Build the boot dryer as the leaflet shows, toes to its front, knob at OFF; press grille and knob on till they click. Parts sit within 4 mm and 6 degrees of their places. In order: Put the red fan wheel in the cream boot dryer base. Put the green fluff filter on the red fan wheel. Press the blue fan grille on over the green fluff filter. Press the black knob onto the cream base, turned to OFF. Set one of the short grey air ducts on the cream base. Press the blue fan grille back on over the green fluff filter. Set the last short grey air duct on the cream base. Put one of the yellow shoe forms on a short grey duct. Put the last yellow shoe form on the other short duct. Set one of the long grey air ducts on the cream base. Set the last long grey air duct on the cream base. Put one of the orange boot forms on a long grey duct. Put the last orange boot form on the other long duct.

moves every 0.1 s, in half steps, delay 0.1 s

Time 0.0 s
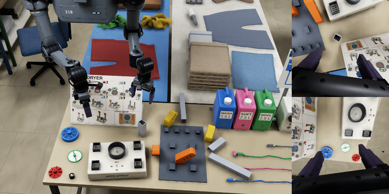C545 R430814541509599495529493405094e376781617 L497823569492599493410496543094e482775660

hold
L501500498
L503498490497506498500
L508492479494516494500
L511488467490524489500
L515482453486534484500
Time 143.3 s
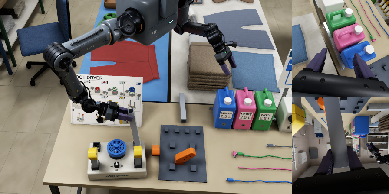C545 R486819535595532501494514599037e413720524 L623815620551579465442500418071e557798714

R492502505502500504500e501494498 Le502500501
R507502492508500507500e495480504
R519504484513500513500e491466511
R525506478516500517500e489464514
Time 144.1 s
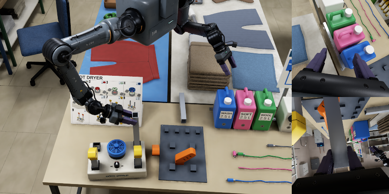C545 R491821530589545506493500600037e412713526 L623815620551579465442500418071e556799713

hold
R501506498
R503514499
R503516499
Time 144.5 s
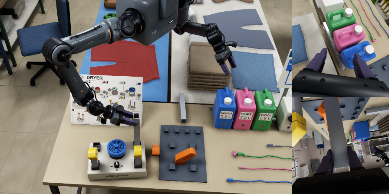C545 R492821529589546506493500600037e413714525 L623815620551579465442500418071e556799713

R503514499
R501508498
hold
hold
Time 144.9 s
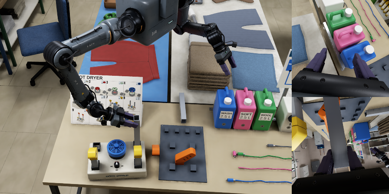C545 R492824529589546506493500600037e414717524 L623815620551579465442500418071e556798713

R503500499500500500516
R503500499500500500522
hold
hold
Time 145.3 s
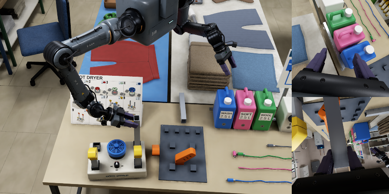C545 R492824529589546507493499600037e414716524 L623815620551579465442500418071e556799713

hold
hold
hold
hold
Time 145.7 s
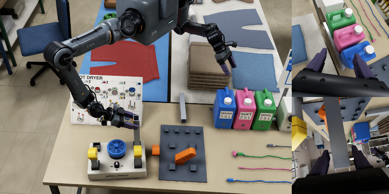C545 R492824529589546506493500600059e414717524 L623815620551579465442500418071e556799713

hold
hold
hold
R477490500
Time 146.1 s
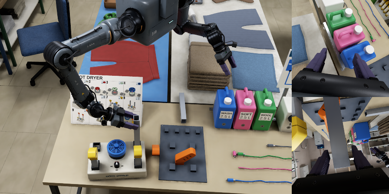C545 R492824529589546506493500600059e414717524 L623815620551579465442500418071e556799713

R452480499
R433472506
R432468519500496500500
R451476557500484504500
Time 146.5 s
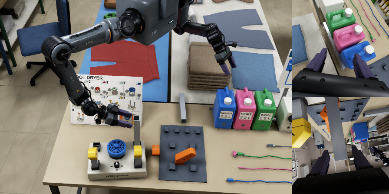C545 R483820529589546506493500600059e412711527 L623815620551579465442500418071e556799713

R483488590500474507500
R521496600500470507500
R550500594500468507503
R568502584499466509500
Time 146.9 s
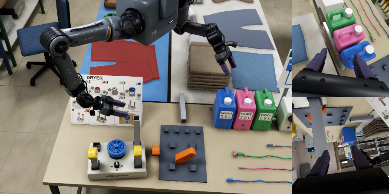C545 R478817546584550520477499597059e412703529 L623815621551579465442500418071e556799713

R578502576498466508500
R584502570498468508500
R586502566498468508500
R586500562497468510500
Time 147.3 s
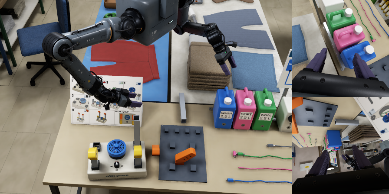C545 R495817563574555539454499589062e415708524 L623815620551579465442500418071e556798713

R586500559495468509500
R587502558496468507500
R588504556496470507500
R589510554495470509500
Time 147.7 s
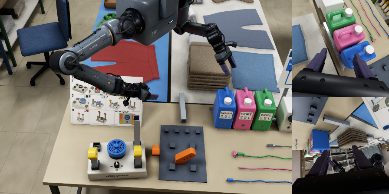C545 R514818577559560554434498575062e421725517 L623815620551579465442501418071e556798713

R588518551493468508500e609614459
R586532543494468506500e630602464
R581546536494468506500 Le499498502
R572562525494470506500
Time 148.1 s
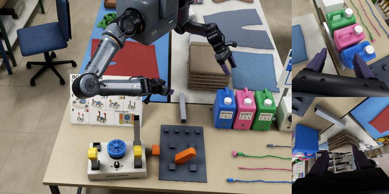C545 R533822589542565563418497557062e444749509 L624815621551579465442501418071e557798714

R565574516492470505500
R553586504492468505500
R544594494492468505500
R537598485491470504500
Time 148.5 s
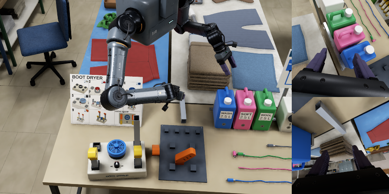C545 R548838592523570568407496536062e471764509 L624815621551579465442501418071e557798714

R533598485491470504500
R531596484491470504500
R529592483492472502500e596516538
R520576486493478500500
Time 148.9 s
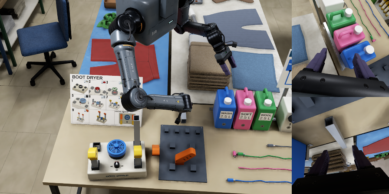C545 R555860589505574567401495513062e493771516 L623815620551579465442501418071e557798714

R513554489493486500500
R503528495
R501508498
R499502497500500500500
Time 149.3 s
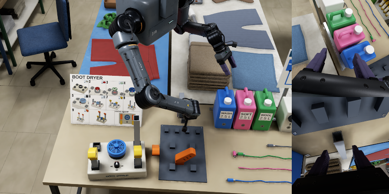C545 R559872587497577564400495501062e505773523 L624815621551579465442501418071e557798714

hold
hold
R501518514499500497500
R500536523499500495500
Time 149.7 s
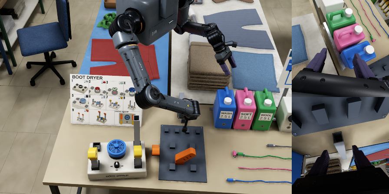C545 R559872587497576564400495501062e505773523 L623815620551579465442500418071e557798714

R499544528501500494500
R500542519500500496500
R501536510499500497500
R501526503
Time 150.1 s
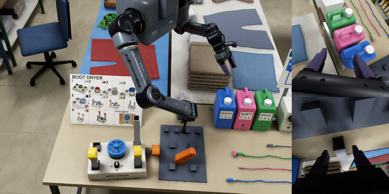C545 R559881592499576565400498501062e506778528 L623815620551579465442500418071e557798714

R500514500
hold
hold
R500500500500500500460
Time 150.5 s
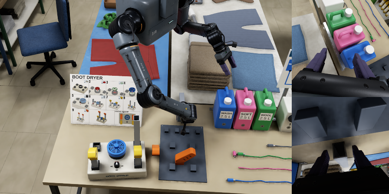C545 R559885593500576564400499501062e507780530 L623815620551579465442500418071e557798714

R500500500500500500460
R500500500500500500460
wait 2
R500500500500500500460
R500498500500500500462
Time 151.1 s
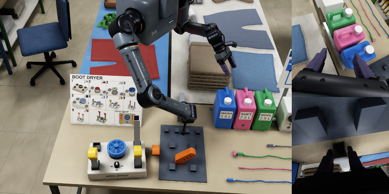C545 R559885593500576564400499501032e507780530 L623815620551579465442500418071e557798714

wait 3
R500500500
hold
hold
R500470500
R500440500
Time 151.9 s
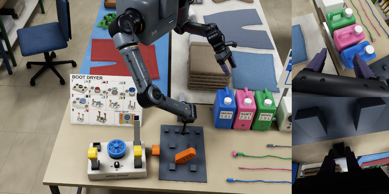C545 R559885593500577564400499501030e507780530 L623815620551579465442500418071e557798714

R502422497
R500418500
R502414501
R499414502e488464467
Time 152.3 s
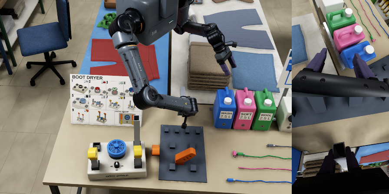C545 R559869592500577564400499501030e502774522 L623815620551579465442500418071e556798714

R499416502e491462469
R500416500
R500416500
R500414500
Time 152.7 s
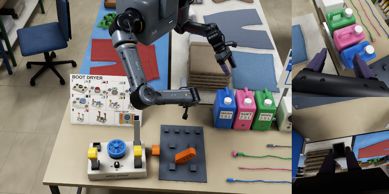C545 R559850593500577564400499501030e500766515 L623815620551579465442500418071e557798714

R502416501
R500420500
R499432502
R499448502
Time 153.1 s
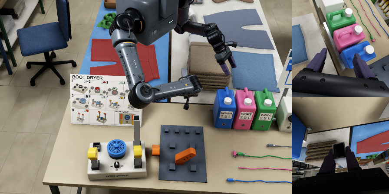C545 R559830592500577564400499501030e498758510 L623815620551579465442500418071e557798714

R502472501
hold
hold
hold
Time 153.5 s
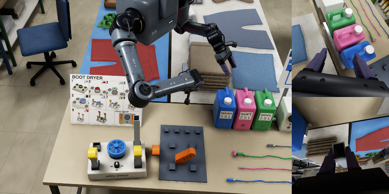C545 R559825592500577564400499501030e498756509 L623815620551579465442500418071e557798714

B500501499
B501505493
R499500502 B502512481
B503520468
